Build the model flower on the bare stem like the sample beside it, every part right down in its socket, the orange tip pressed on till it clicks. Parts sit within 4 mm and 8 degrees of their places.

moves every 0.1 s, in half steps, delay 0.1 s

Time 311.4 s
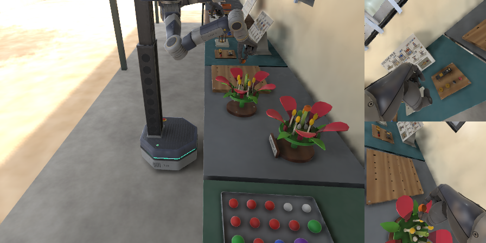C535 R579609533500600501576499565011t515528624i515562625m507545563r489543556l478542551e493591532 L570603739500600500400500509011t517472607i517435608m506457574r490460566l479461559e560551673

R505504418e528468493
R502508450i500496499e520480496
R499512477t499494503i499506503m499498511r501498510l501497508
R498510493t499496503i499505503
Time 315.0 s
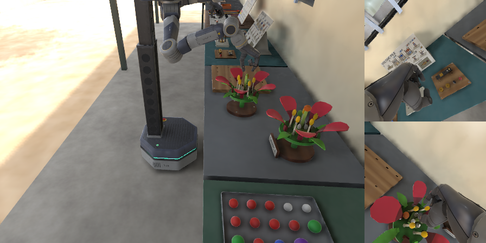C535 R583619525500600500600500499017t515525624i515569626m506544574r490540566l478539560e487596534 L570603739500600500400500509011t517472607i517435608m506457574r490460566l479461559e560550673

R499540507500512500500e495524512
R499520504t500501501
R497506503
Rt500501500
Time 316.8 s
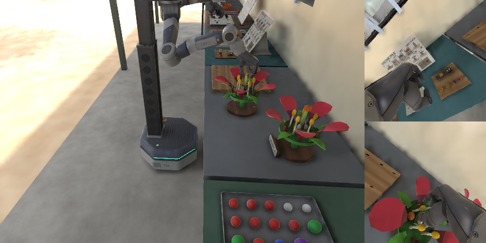C535 R584626526500600500600500491016t515526624i515569626m506544574r490540566l478539560e486602536 L570603739500600500400500509011t517472607i517435608m506457574r490460566l479461559e560551673

Ri500495500
Rt500503500i500495500
Rt500503500i500495500
Rt500503500i500495500
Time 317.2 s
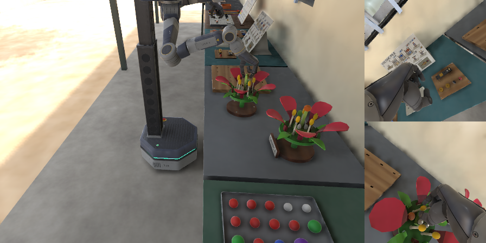C535 R584627526500600500600500491007t515531624i515562626m506544574r490540566l478539560e486602537 L570603739500600500400500509011t517472607i517435608m506457574r490460566l479461559e560551673

Rt500503500i501495500
Rt500504500i501494500
Rt500501500i501497499
R499496501t500505498i501493497m500500499r500500499l501500499
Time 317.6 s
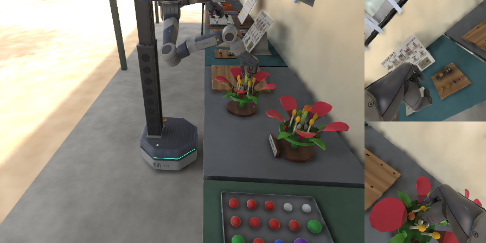C535 R584627526500600500600500491004t515532625i516559627m506544574r490540566l478539560e486602537 L570603739500600500400500509011t517472607i517435608m506457574r490460566l479461559e560551673

R499490501t501510497i502490496m500500497r500500497l501500497
R497476503t501512496i501489496
R497450503m500500497r500500497l501500497
R497426503m500500497r500500497l501501497
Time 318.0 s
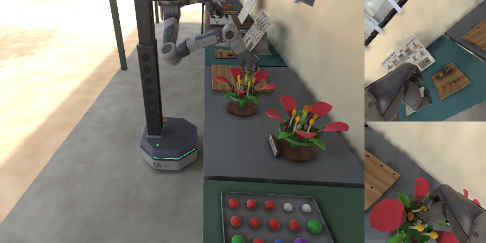C535 R584623526500600500600500491002t515533624i516557625m506544571r490540563l479539557e486601536 L570603739500600500400500509011t517472607i517435608m506457574r490460566l479461559e560551673

R498414511500498500500m500500497e515452478
R497412524500496500500i502489496m500500497r500500497l500500498e515448478
R493422551500494500500m500500497r500501497l500500498
R493440578500490500500
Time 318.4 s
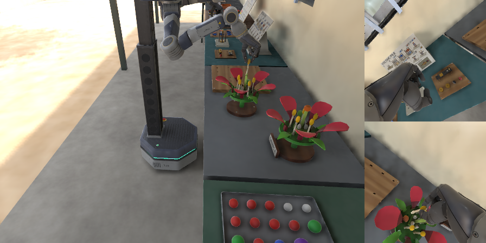C535 R583605529500600500600500493002t515533624i516557625m506544568r490540560l479540554e489591532 L570603739500600500400500509011t517472607i517435608m506457574r490460566l479461559e560550673

R492466599500486500500m500500497r500501498l500501498
R491490609500486500500e516500501
R491512612500486500500e514510505
R490530614500484500500m500501498r500501499l500501499e517522511
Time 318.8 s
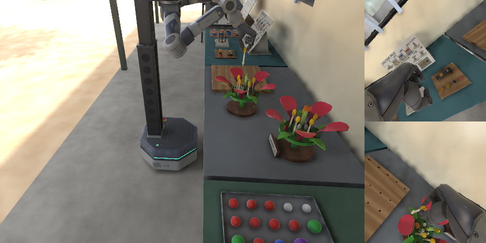C535 R582600551500600500600500503003t515533624i516557625m506544565r490541558l478540552e492589531 L570603739500600500400500509011t517472607i517435608m506457574r490460566l479461559e560551673

R490552614501484501500e515540516
R491572612503486500500e514548524
R491584609501486499500r500501499e511554529
R491588604500486500500e511556532
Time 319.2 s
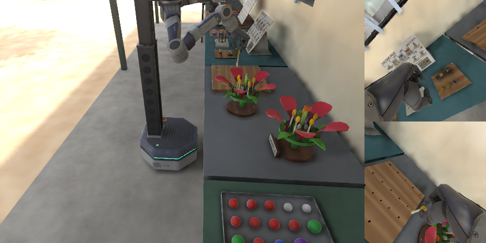C535 R580615578500600500599500515003t515533624i516557625m506545563r490542557l478541551e495600536 L570603739500600500400500509011t517472607i517435608m506457574r490460566l479461559e560551673

R492590585500488500500e503552532
R494588562500492500500e490550532
R496578534e481542526
R496566513501498499500
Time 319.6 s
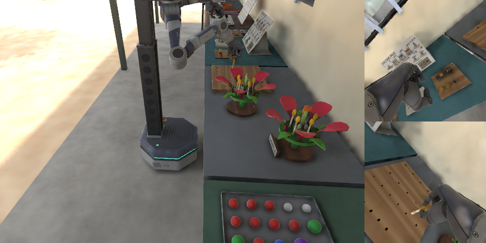C535 R579634592500600500598500522003t515534624i516557625m506545563r490542556l478541551e494610543 L570603740500600500400500509011t517472607i517435608m506457574r490460566l479461559e560550673

R497542500t501509498i501492498r499501500
R499520499500500500500t501505499i500495499
Rt501504499i500496499m500500501r500500501l501500501
R499500501m500499502r500499502l501500502
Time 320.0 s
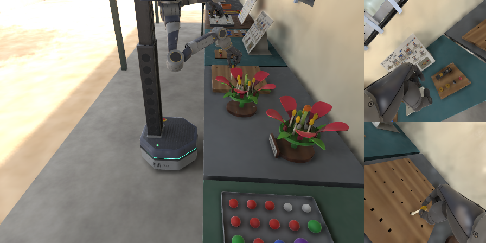C535 R579641592500600501598500522003t516534624i516557626m506545563r490543556l478541551e491613545 L570603739500600500400500509011t517472607i517435608m506457574r490460566l479461559e560550673

Rm500499503
Rr500499502l500499502
hold
hold
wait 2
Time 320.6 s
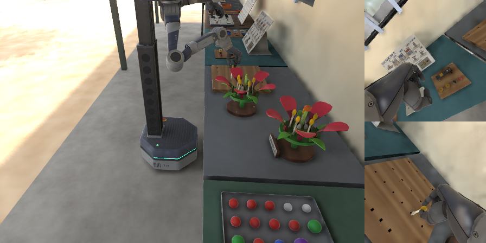C535 R579641592500600500598500522003t516533624i516557626m507544566r490541559l478540554e491613545 L570603739500600500400500509011t517472607i517435608m506457574r490460566l479461559e560551673

hold
R499502501
R500504503
R502504504
R500504506
hold
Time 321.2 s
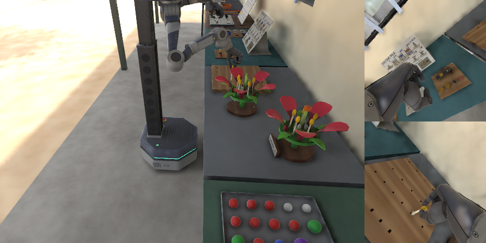C535 R579642593500600500598500522003t516533624i516557626m507544566r490541559l478540554e491614545 L570603739500600500400500509011t517472607i517435608m506457574r490460566l479461559e560551673

R500502503
R500504500
R500506500501498499500
R496506499501492496500
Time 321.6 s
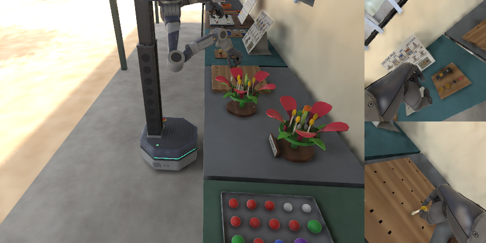C535 R580642593500600500598500522003t516533624i516557626m507544566r490541559l478540554e491614546 L570603740500600500400500509011t517472607i517435608m506457574r490460566l479461559e560551673

R491506497504488493500
R493504499503490494500
R494502500501496499500t500505499i501494498
Rt500504499i501495498
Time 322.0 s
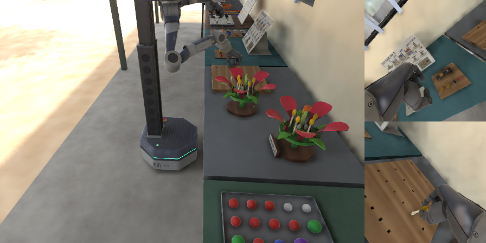C535 R579644593504600503596496529002t516534624i516557626m507544566r490541559l478540554e487614546 L569603739500600500400500509011t517472607i517435608m506457574r490460566l479461559e560551673

hold
Rm500500501
R499498501i500496499
hold
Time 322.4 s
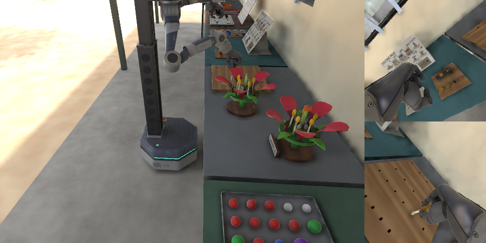C535 R579644593503600503596496529002t516533624i516557625m507544566r490541559l478540554e487614546 L570603739500600500400500509011t517472607i517435608m506457574r490460566l479461559e560551673

hold
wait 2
R497506503499496499500
R497514503497494500500
R497516503497494500500
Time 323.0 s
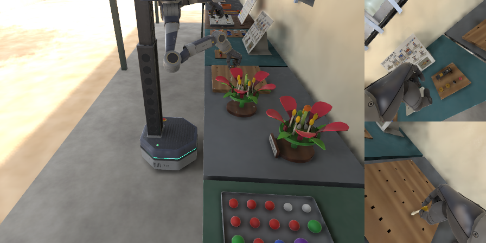C535 R579644593504600502595496530002t516533624i516557626m507544567r490541559l478540554e487615546 L570603739500600500400500509011t517472607i517435608m506457574r490460566l479461559e560551673

R497512503497494500500
R499506501
Ri501496499
hold
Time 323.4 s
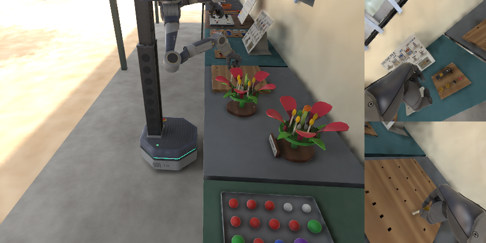C535 R579647593503600501594497533000t516536623i516554625m507544567r490541559l478540554e487615546 L570603740500600500400500509011t517472607i517435608m506457574r490460566l479461559e560551673

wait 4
Rt500502500
hold
R497500500
Ri500498500
hold
Ri500497499
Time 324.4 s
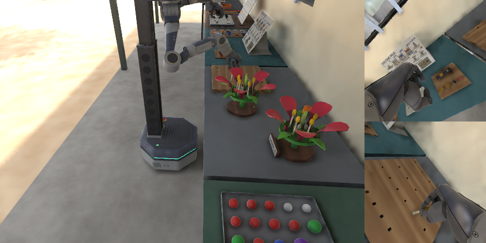C535 R579647593503600501594497533000t516537623i517553625m507544567r490541559l478540554e486615546 L570603740500600500400500509011t517472607i517435608m506457574r490460566l479461559e560551673

Rt500502500
hold
R499498499t500501500i500499500
Rt500499500i500501501
Rt500497499i500503500
Rt500496500i500504500
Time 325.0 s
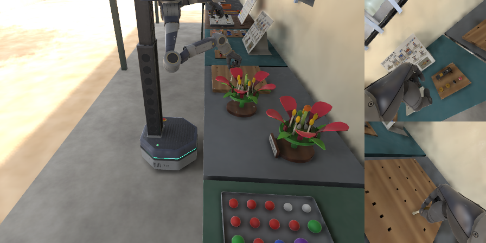C535 R579647593503600501594497533000t516537624i517553625m507544567r490541559l478540554e487615546 L570603740500600500400500509011t517472607i517435608m506457574r490460566l479461559e560551673

Rt500495500i500505500
R499498501t499487501i498517500m500500502r500500502l500500502
Rt499490501i498516500m500501503
R497496503i499511500m500501504
